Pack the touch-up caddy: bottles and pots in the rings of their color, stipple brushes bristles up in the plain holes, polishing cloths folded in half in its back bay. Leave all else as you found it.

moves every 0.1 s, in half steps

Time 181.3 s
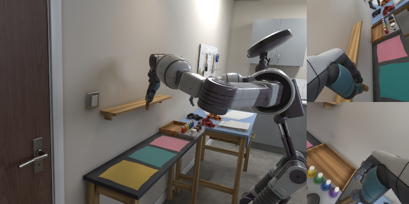C511 R604600770500600500405500530029t521533653i530582654m506582654e742537748 L502561586476597500504501400005t522456653i530436653m505425655e561532461

L560530580502486499500m501510495
L560538580502486499500
L559534579502486499500
L559532579502484499500t497490497i500500501m501508497e464500546
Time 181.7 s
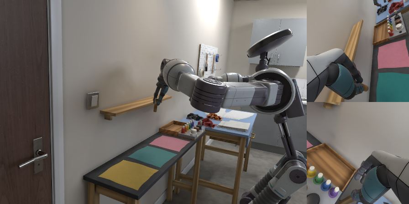C511 R604600770500600500405500530029t521533653i530582654m506582654e742536748 L514567602477597498514501401005t522456653i530436653m505425654e555532469

L559532579502484499500e461496552
R500500500 L560532580501486502500
L560532580501486502500
L560536580502486499500
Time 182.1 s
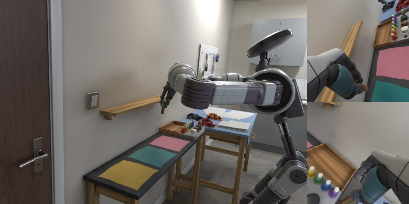C511 R604600770500600500405500530029t521533653i530582654m506582654e742536748 L527574619477597496525502403006t521456653i530436654m505424655e546532482

L557534580502484499500
L557532580502484499500e456506593
L560532580500486500500e458506599
L560532580500486500500e461510604
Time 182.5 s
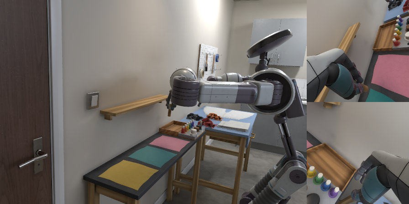C511 R604600770500600500405500530029t521533653i530582654m506582654e742537748 L539581635479597494536502407006t521456653i530436654m505424655e537534501

L560532580500484500500e464514612
L559534579502484499500e471516614
L559534579502486499500e476518615
L559532579500486500500e483518620
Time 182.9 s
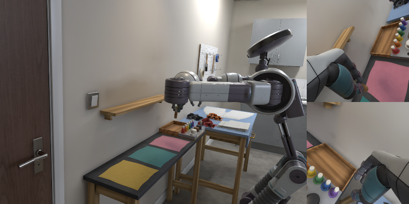C511 R604600770500600500405500530029t521533653i530582654m506582654e742536748 L551588651480598492546502411006t521456653i530436654m505424655e531538524

L560534580500486500500e488522624
L560532580501486502500e495522624
L559534579500484500500e502524624
L559532579502484499500e510524621
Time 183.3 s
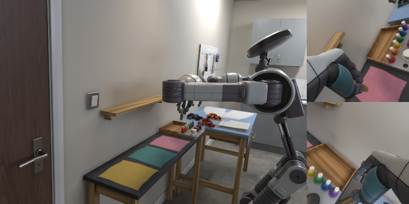C511 R604600770500600500405500530029t521533653i530582654m506582654e742536748 L564595667482598489556502417006t521456653i530436654m505424655e530542550

L560534580502486499500e517526620
L560534580501486502500e522526620
L559532579501486502500e528524615
L556532575500486500500e532526607
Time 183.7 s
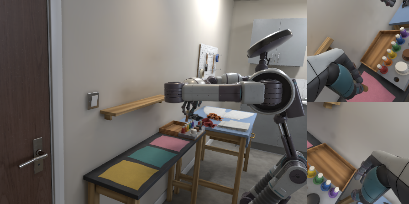C511 R604600770500600500405500530029t521533653i530582654m506582654e742536748 L576602684483598488564502423006t521456653i530436654m505424655e535547575

L553534570502486499500e535528598
L548542564503488500500e537532587
L540550553501490502500e534534569
L529556538500494500500e529534548
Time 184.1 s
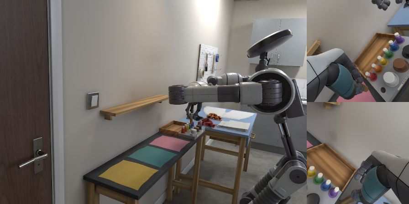C511 R604600770500600500405500530029t521533653i530582654m506582654e742536748 L586610697485598487571502430006t521456653i530436654m505424655e543554593

L516560523502496499500e519536526
L507562510e511534509
L502560503t497492497e508532501
L502552499t497494498i500499500m501507497
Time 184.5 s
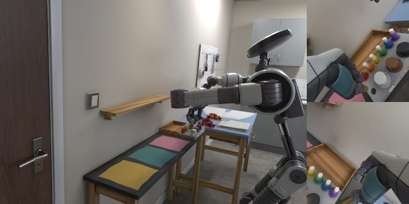C511 R604600770500600500405500530029t521533653i530582654m506582654e742536748 L589623700485598487572502431006t521456653i530436654m505424655e546561597

L502544499
L500532500m501508497
L500518500
hold
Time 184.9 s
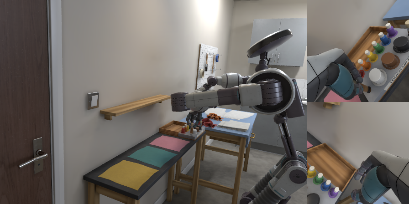C511 R604600770500600500405500530029t521533653i530582654m506582654e742536748 L589630700485598487572502431007t521457653i530435654m506424655e547565596

hold
hold
L500506500
L501512502
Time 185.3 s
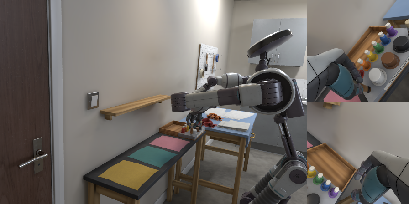C511 R604600770500600500405500530029t521533653i530582654m506582654e742536748 L589631700485598487572502431007t521457653i530435654m506424655e547565596

L501516502501500502500
L503512500
L502512499
L500510500
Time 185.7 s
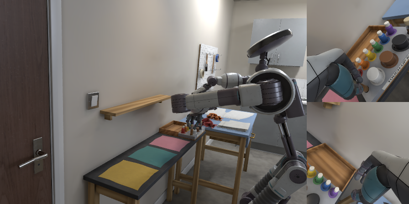C511 R604600770500600500405500530029t521533653i530582654m506582654e742536748 L589633700485598488572503431007t521457653i530435654m506424655e547567596

L500514500e500500500
L500516500
L500518500
L500518500
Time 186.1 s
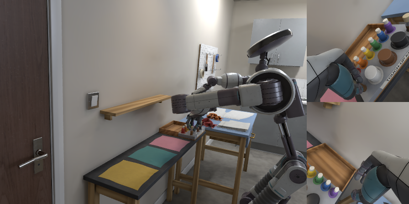C511 R604600770500600500405500530029t521533653i530582654m506582654e742536748 L589637700485598488572503431007t521457653i530435654m506424655e547568596

L500516500
L500514500
hold
hold
